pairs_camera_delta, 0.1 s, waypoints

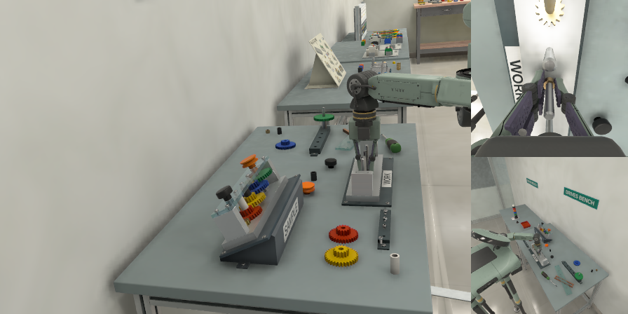R 379 31 1416, 11 94 32, -95 0 32, 16. Base. Camera 568, -11 -94 -32

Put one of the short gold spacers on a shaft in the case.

position x=+0 y=+0 z=+0 rotation rx=+0.0 ry=-0.2 rz=+0.0 grip=+13 | base forward=+0 left=+0 turn_left=+0.0
